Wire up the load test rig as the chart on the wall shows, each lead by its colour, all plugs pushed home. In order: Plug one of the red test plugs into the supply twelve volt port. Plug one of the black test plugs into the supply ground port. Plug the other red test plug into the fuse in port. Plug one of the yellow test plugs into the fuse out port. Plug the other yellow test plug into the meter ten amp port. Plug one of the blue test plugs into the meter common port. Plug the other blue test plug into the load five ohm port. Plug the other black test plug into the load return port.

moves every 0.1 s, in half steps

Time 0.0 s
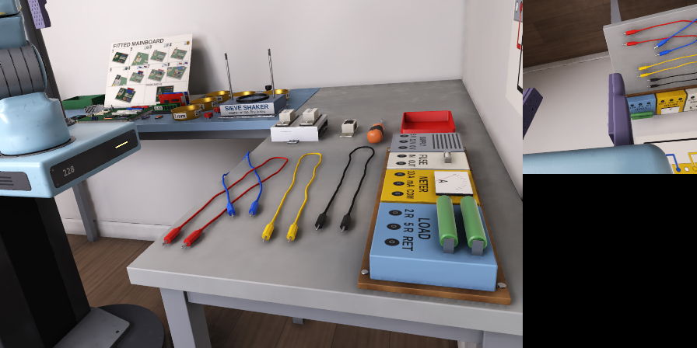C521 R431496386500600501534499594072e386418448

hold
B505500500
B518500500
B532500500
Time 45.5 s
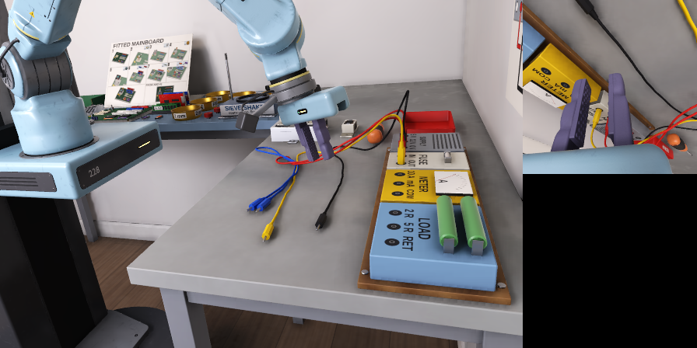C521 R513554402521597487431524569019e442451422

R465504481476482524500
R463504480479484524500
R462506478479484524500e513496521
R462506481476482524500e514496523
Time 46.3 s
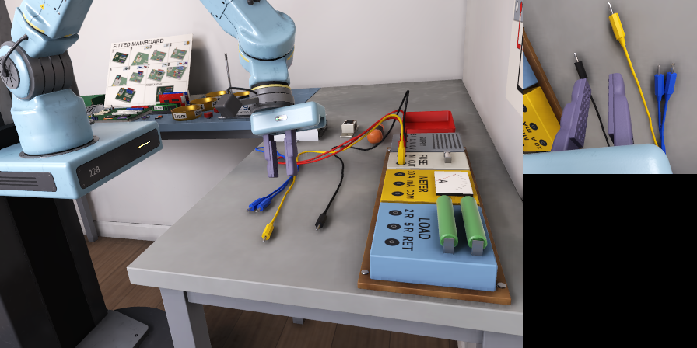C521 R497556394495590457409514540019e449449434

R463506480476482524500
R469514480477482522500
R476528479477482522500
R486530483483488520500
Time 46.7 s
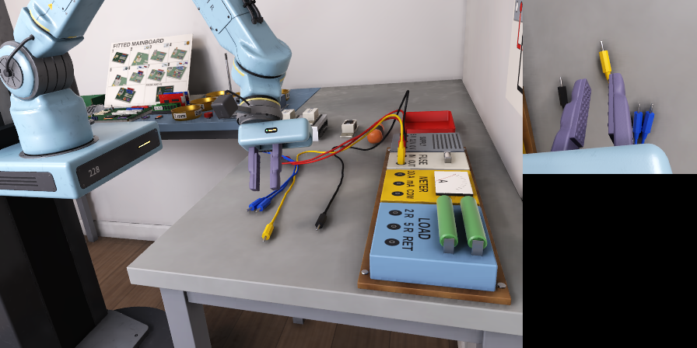C521 R490560389487580441403503525019e455453441

R494516491490494510500
hold
hold
hold
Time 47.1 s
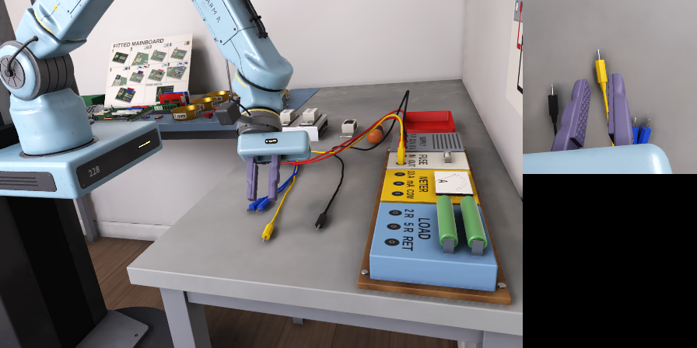C521 R489562388485576437403500523019e457455442

R504522493500502500500
R506540486500504500500
R506546483
R504536487
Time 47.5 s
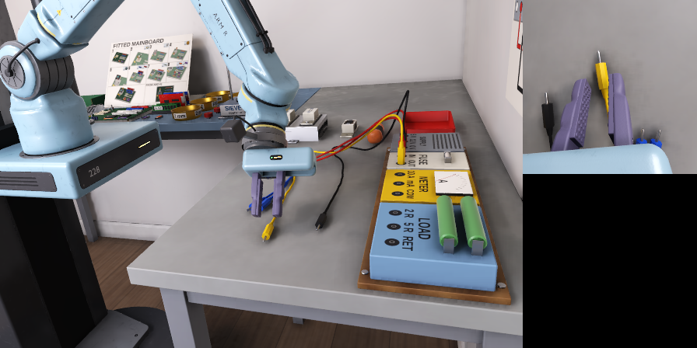C521 R490568385484576437403500524019e460461440

R503528492
R501522493
R499512496
R499504499
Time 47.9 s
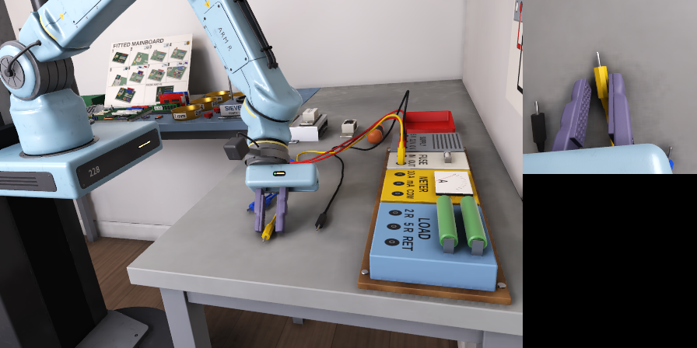C521 R490573384484576437403500524019e462465439

hold
hold
R500502500501502501481
hold
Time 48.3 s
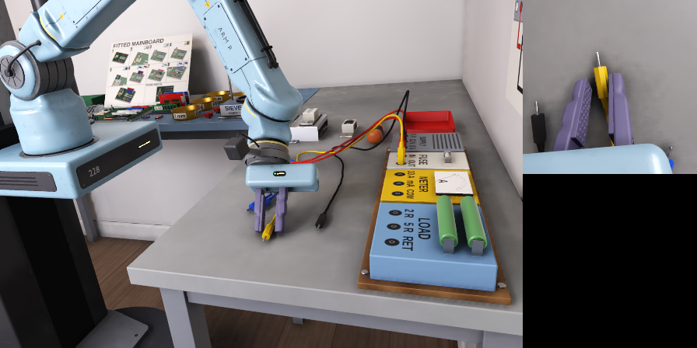C521 R491573384484577438403500525016e462465439

R500502500500500500500
hold
hold
hold
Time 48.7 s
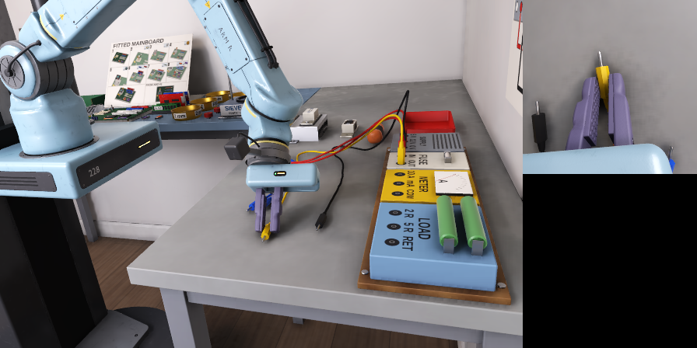C521 R491573384484576437403500525010e462465439

R499486501506504494500
R501458501514510486500
R508444506520516478500
R517452509523518475500
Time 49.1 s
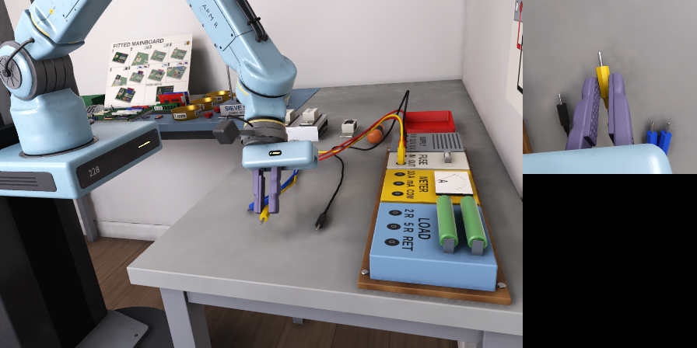C521 R492565385489584447406508534010e456458435

R525468512524518476500
R530478513524518476500
R534486514523518475500
R535490516523518475500
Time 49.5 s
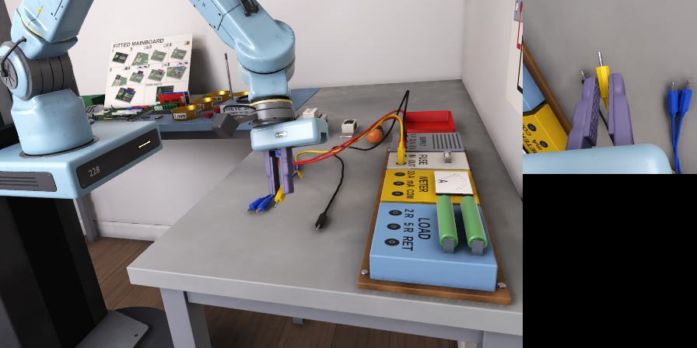C521 R499560388499593464414518548010e448453428

R537492517523518475500
R537492514523518475500
R538492516524518476500
R538490516524518476500
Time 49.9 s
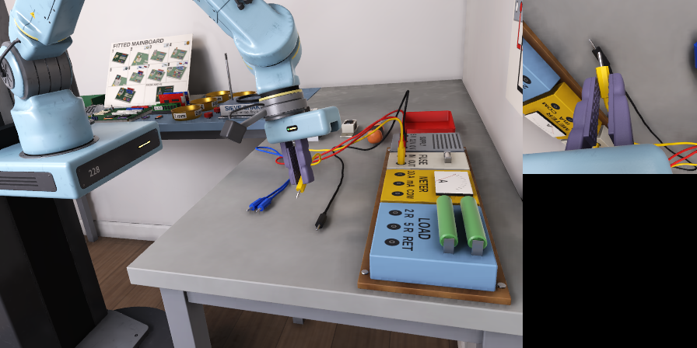C521 R507558392513597480426523563010e443454420

R538490516523518475500
R538490516523518475500
R537492514523518475500
R537490514523518475500
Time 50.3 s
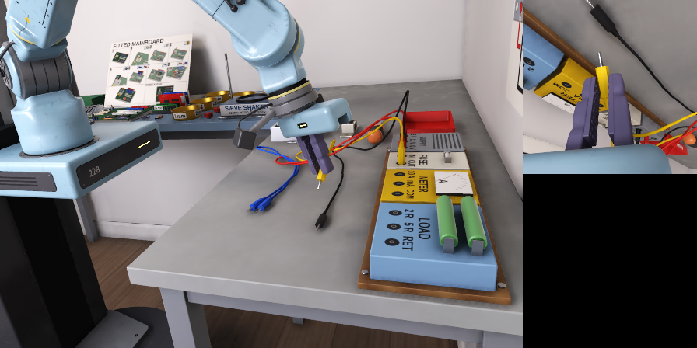C521 R515556395530595494440523577010e439456414

R538488516523518475500
R539488514523518475500
R539490514523518475500
R539488514524518473500
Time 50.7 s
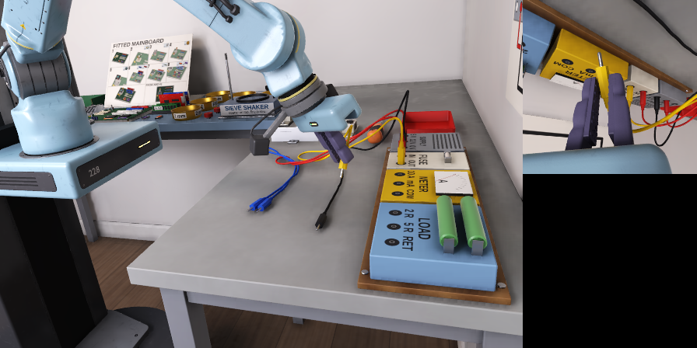C521 R524553398547588504456519588010e435460408

R538488516523518475500
R539488514523518475500
R539492514523518475500
R544498513523518475500
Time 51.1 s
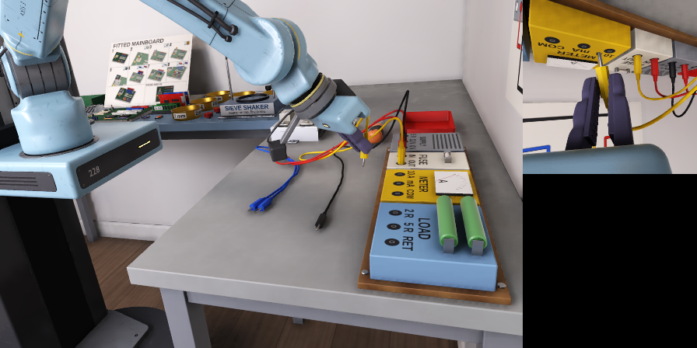C521 R533551402564576511471510595010e433465402

R548508515523516475500
R552520513521516476500
R541522507517512483500
R521512504507506493500
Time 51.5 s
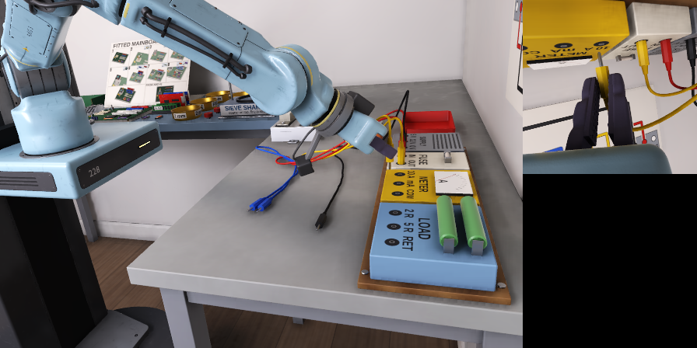C521 R542555404575565514482500598010e435477397

hold
hold
R499502501500500500500
hold
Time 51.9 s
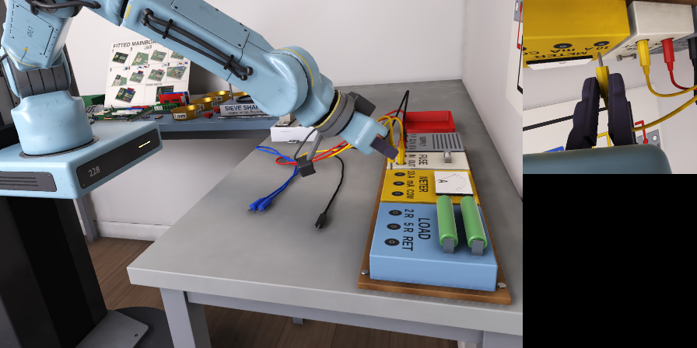C521 R542555404575564513482500598010e435478397

R500500500
hold
R507502501
R521506504
R523510506
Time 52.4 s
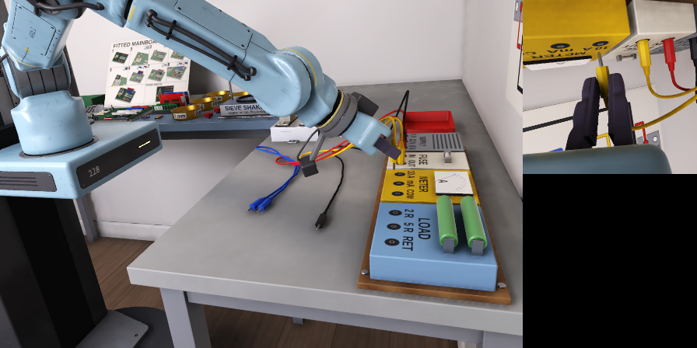C521 R544555404575564514482500598010e437479398

R513510502
R503510500
R500512500
R500510500
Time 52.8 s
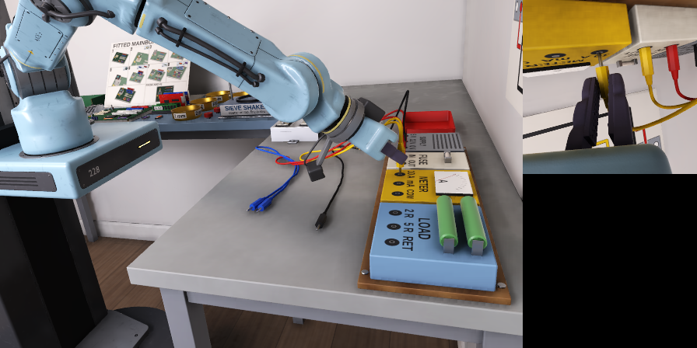C521 R546558405575564513482500598010e439481398

R500506500
hold
hold
hold
R500514500
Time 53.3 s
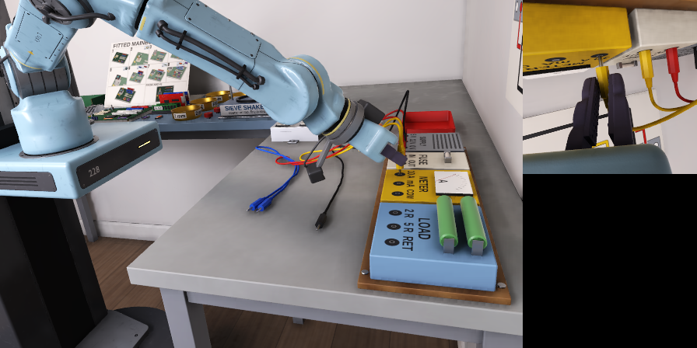C521 R546558405575564513482500598010e439482398

R500524500
R500532500
R500534500
hold
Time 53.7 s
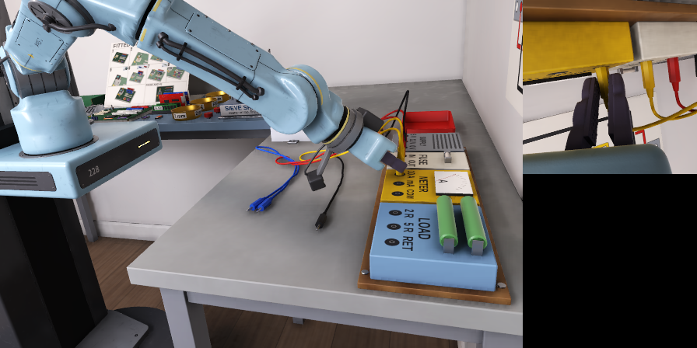C521 R546561405577563513482501598010e439484397

hold
R500516500
R500506500
R500504500
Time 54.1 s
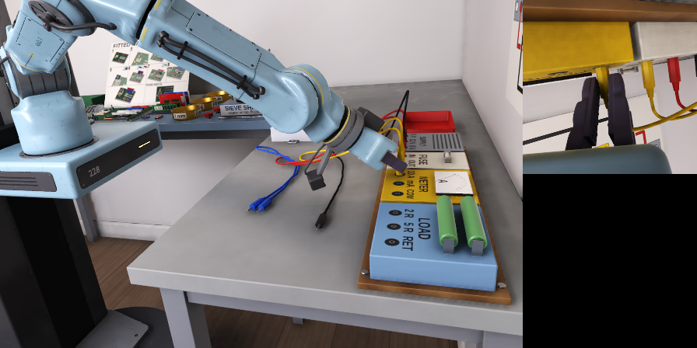C521 R546561405576564514482500598010e439484397

hold
hold
R500504500500500503515
hold
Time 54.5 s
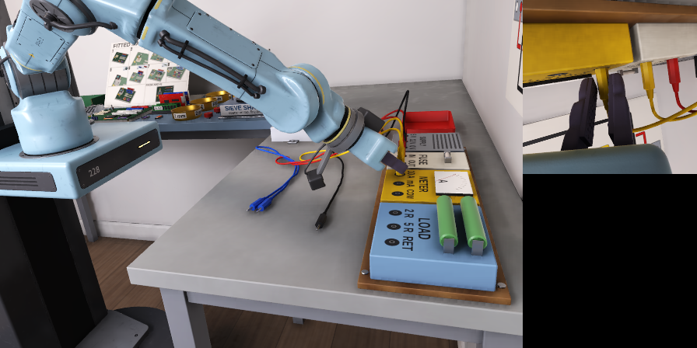C521 R546561405575564514482500598018e439484397

R500502500500500500500
hold
R484488498497498503500
R459468498493496510500
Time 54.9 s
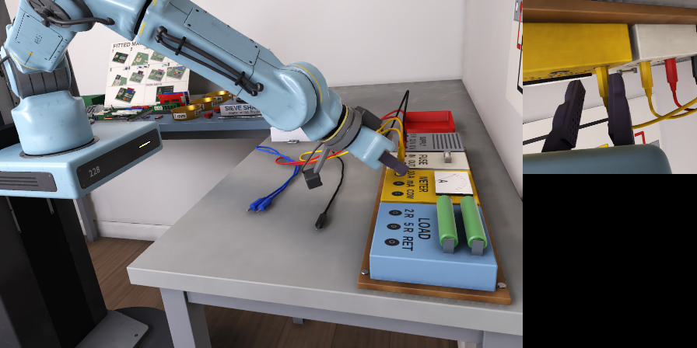C521 R544560405574566514481501598025e438482397

R438462502489494517500
R429478511487490524500
R431494518484488527500
R429500519481486530500
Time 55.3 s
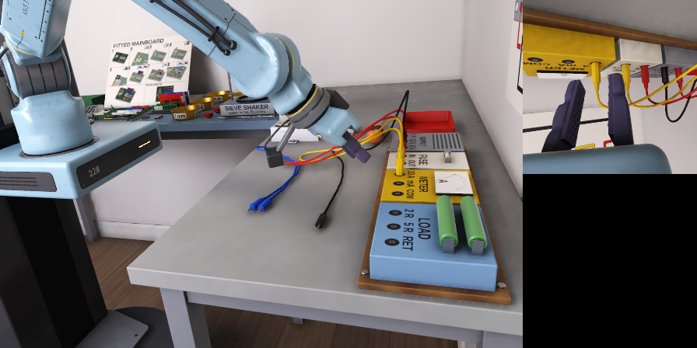C521 R529555407561579511473508596025e435465403

R429500522481486530500
R428500521483488531500
R431500521483488531500
R435500522481486530500
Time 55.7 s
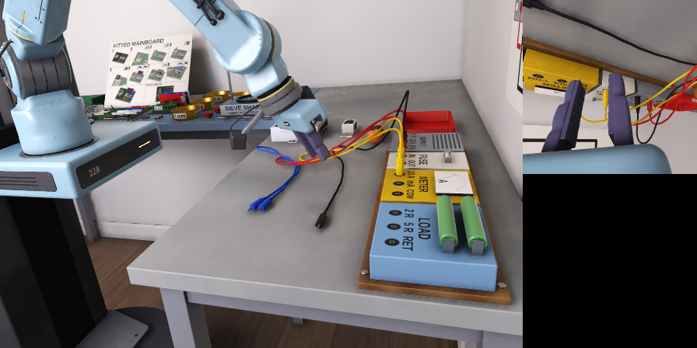C521 R513555411541591504462513592025e435452415

R438502519481486530500
R443502517481486530500
R449502514481486530500
R453502512481488530500
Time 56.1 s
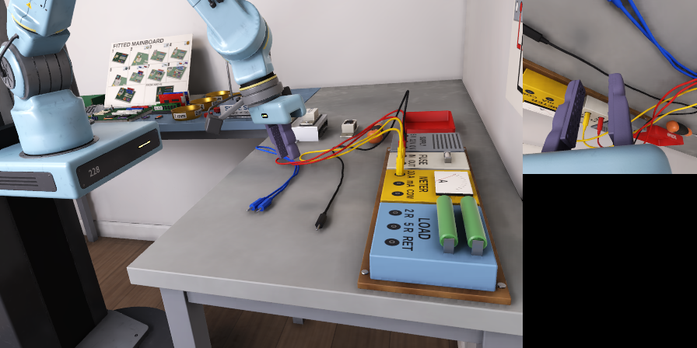C521 R501555415521598494450516585025e438444427

R457502511481488530500
R463504508481486530500
R469504505481486530500e524500538
R475502503481488530500
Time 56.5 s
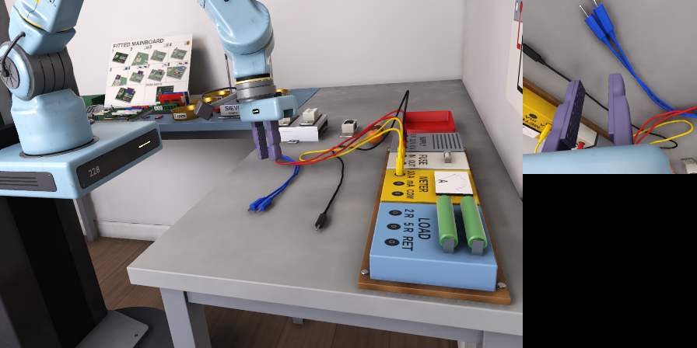C521 R493556416501598481438515577025e443442437

R479502501481488530500
R486504500481488530500
R487504498481488530500
R490504499481488530500
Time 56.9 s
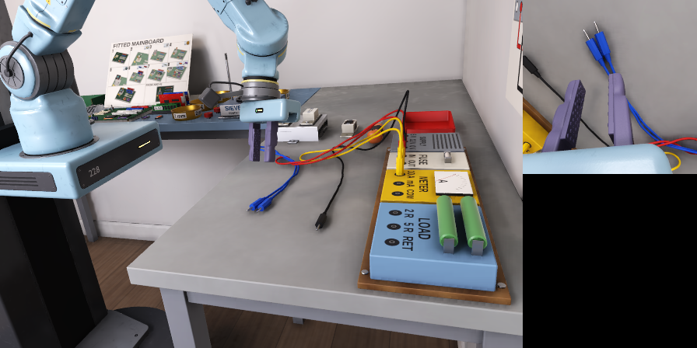C521 R490557416482593467429511569025e450444445

R490502499481488530500
R490506499481486530500
R490514496483486528500
R487528490483488528500
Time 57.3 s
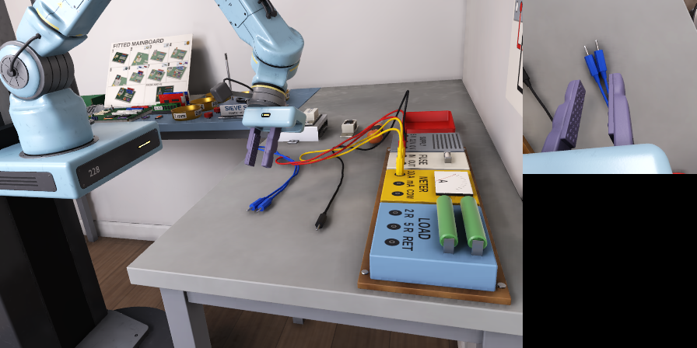C521 R487559415467582453421503561025e457450452

R492528489484490521500
R496514496
hold
R499500499
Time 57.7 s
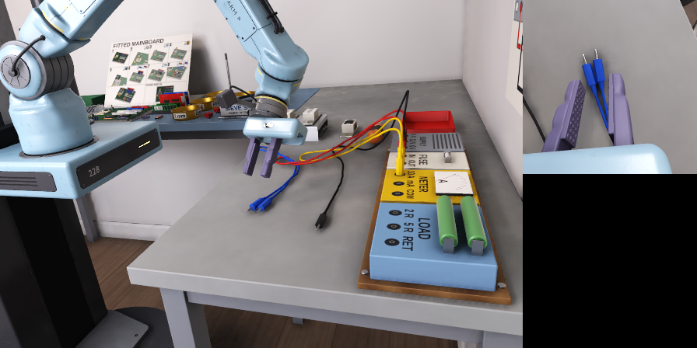C521 R486562414463577448419501558025e462455455

R500502500501500501500
R500500500
hold
hold
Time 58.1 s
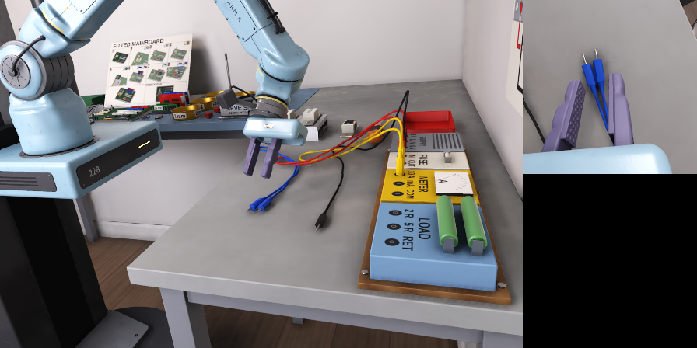C521 R486562414463577448419500558025e462455455

R483512489500502500506
R468524476
R463532469
R469532471
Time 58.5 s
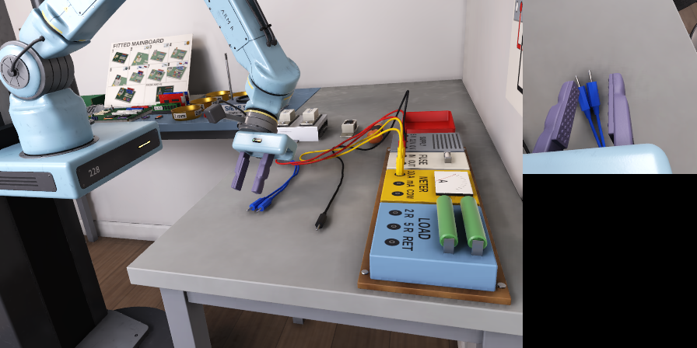C521 R480567409462577448419500559031e462457452

R479530479
R489526489
R496520496
R500514497
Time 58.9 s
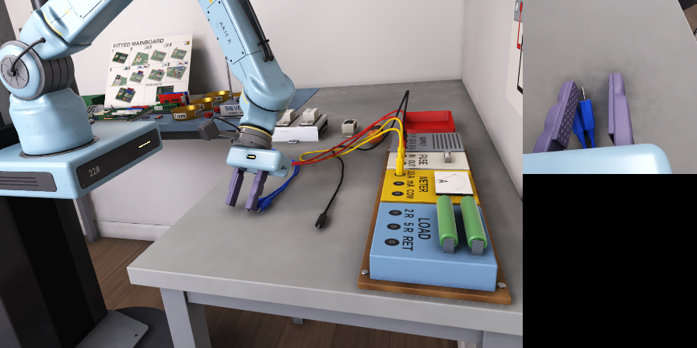C521 R478572407462577448419500559031e464460450

R506508497
R511504494
R516500493
R517500494
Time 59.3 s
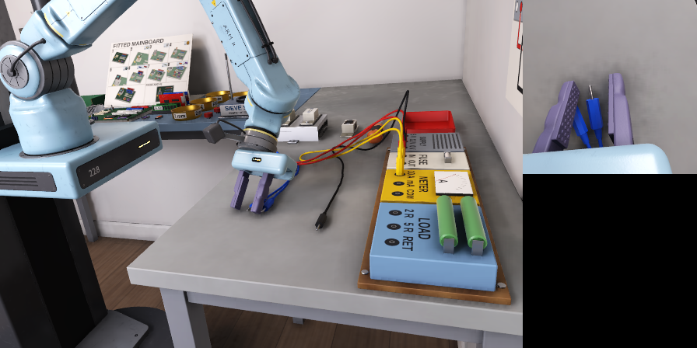C521 R480573405462577448419500559031e464462449

R518500496
R517500497
R510500499
hold
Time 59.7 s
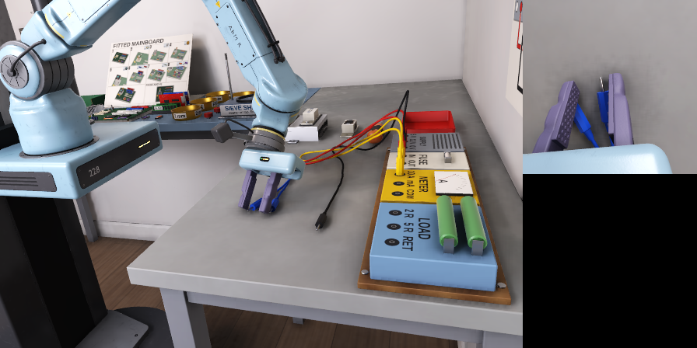C521 R483573405462577448419500559031e465464449

R500500500
hold
hold
hold
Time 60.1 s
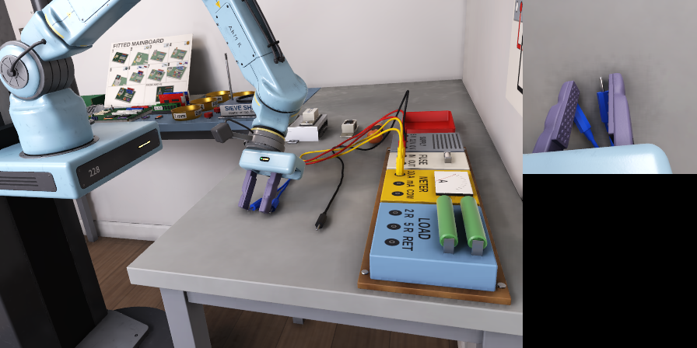C521 R483573405462577448419500559031e465464449

R501500501500500500485
R504500501
R508500509
R511500514
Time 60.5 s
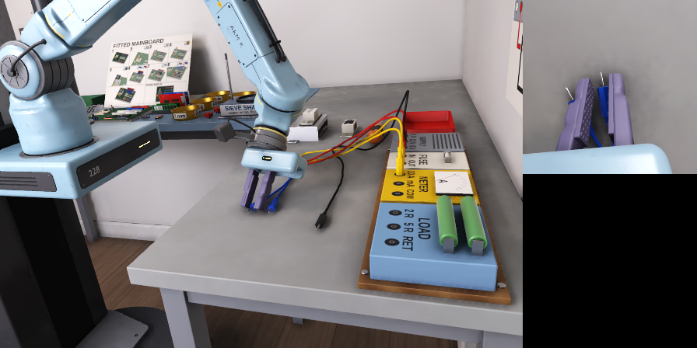C521 R485573406462577448419500559016e465464450

R514502520
R515504519
R511502511
R506502506500500500500
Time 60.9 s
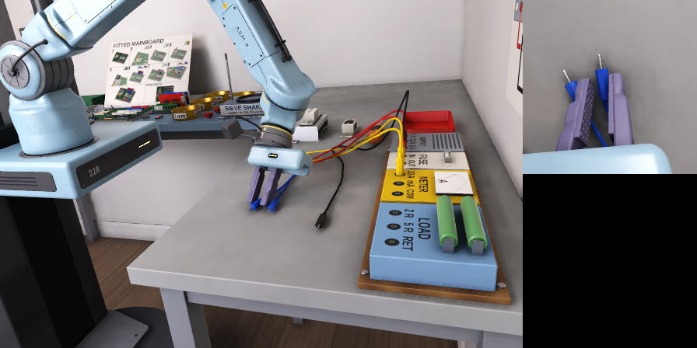C521 R487573409462577448419500559016e466465452

hold
hold
R501502501500500500484
hold
hold
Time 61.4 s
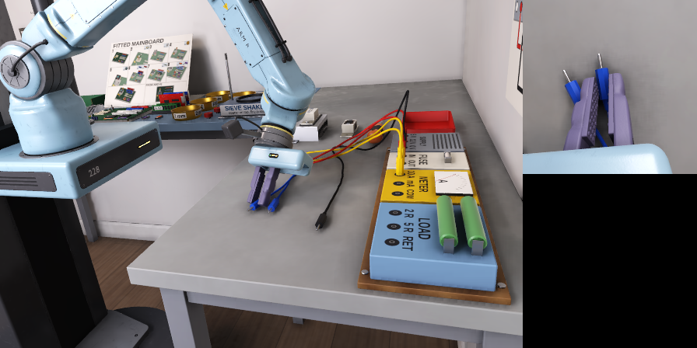C521 R487573409461576448419500559011e467465452

hold
hold
hold
R501486501504504493500
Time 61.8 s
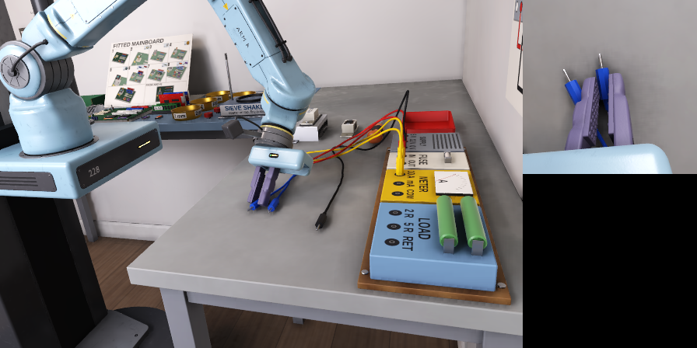C521 R487573409462577448420500559010e467465452

R504456501511508480500
R509442494516512473500
R518452490519512470500
R527468485519512470500
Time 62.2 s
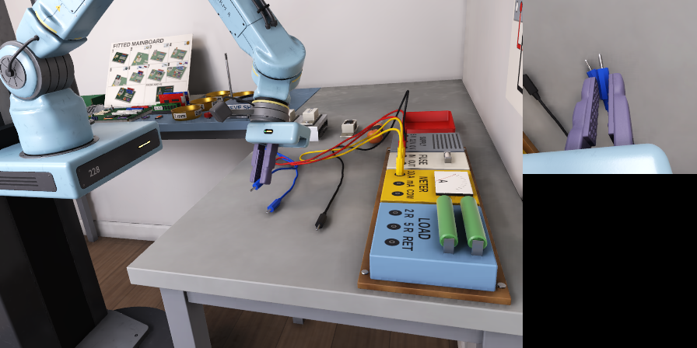C521 R490563408474588461425508566010e458454446

R531476480520514469500
R536486479520514469500
R538490476520514469500
R537490478520514469500
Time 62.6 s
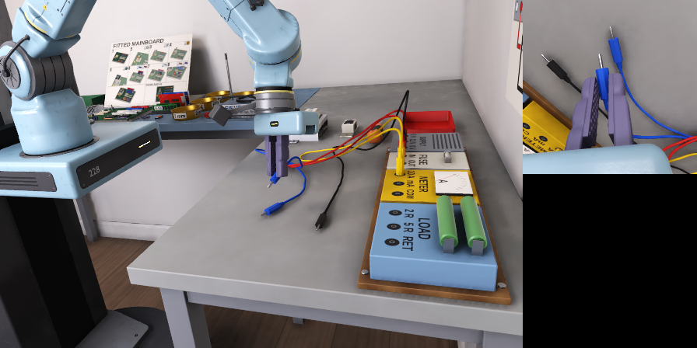C521 R498559404492597476436513575010e450450435

R537490478520512469500
R540490478519512468500
R540492478520514469500
R538490476520514469500
